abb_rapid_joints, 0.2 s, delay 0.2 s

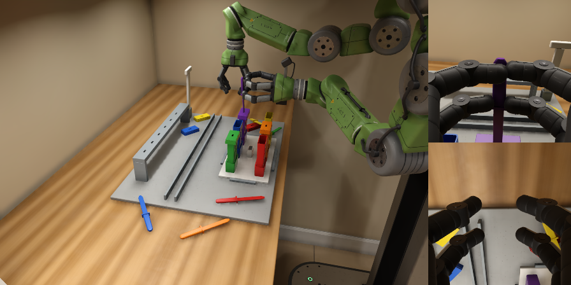R joints 14 -10 73 44 129 137 -65, 508 -304 108, 0 0 -100, -100 0 0, 32, tips 18 -24 147, 18 24 146, -18 24 147, -18 -24 147. L joints -68 -23 29 92 70 81 -31, 445 -77 207, 100 0 0, 0 -100 3, 0, tips 19 12 127, 18 -2 122, -18 -13 129, -18 12 128. Torso joints 789. Base. Camera 297 865 549, 21 -85 -49, -97 -24 0
T_ROB_R: MoveAbsJ [13.9,-9.9,73.0,44.1,128.6,136.6,-65.4], vmax, fine, tool0;
T_ROB_R: g_MoveTo 32.1;
T_ROB_R: Set_thumb [18.4,-24.2,146.7];
T_ROB_R: Set_index [18.4,23.9,146.5];
T_ROB_R: Set_middle [-18.4,24.5,146.6];
T_ROB_R: Set_ring [-18.4,-24.4,146.6];
T_ROB_L: MoveAbsJ [-67.8,-22.8,29.5,92.1,70.4,80.9,-30.5], vmax, fine, tool0;
T_ROB_L: g_MoveTo 0.0;
T_ROB_L: Set_thumb [18.9,11.5,127.4];
T_ROB_L: Set_index [18.4,-2.0,121.9];
T_ROB_L: Set_middle [-18.4,-12.6,129.2];
T_ROB_L: Set_ring [-18.4,12.5,127.9];
Set_torso [788.5];
Set_base [0.0,0.0,0.0];

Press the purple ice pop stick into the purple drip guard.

T_ROB_R: g_MoveTo 32.6;
T_ROB_R: Set_thumb [18.4,-24.1,146.8];
T_ROB_R: Set_index [18.4,24.2,146.5];
T_ROB_R: Set_middle [-18.4,24.1,146.9];
T_ROB_R: Set_ring [-18.4,-23.9,146.9];
T_ROB_L: MoveAbsJ [-67.8,-21.8,27.4,89.5,69.1,80.6,-26.5], vmax, fine, tool0;
T_ROB_L: g_MoveTo 0.2;
T_ROB_L: Set_thumb [18.8,5.2,122.2];
T_ROB_L: Set_index [18.4,4.0,119.9];
T_ROB_L: Set_middle [-18.4,7.2,115.4];
T_ROB_L: Set_ring [-18.4,-7.5,115.9];
Set_base [0.0,0.1,0.0];
